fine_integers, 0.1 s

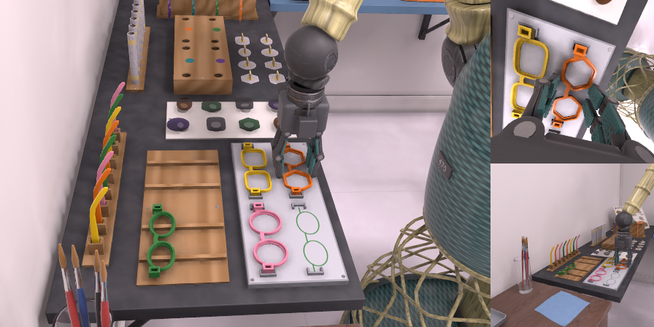R 491 -17 25, -1 0 -100, -100 0 1, 51. Camera 695 738 640, -11 -77 -63, -99 9 6
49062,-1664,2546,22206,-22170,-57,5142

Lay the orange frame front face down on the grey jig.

49073,-1679,2531,22208,-22169,-62,6158
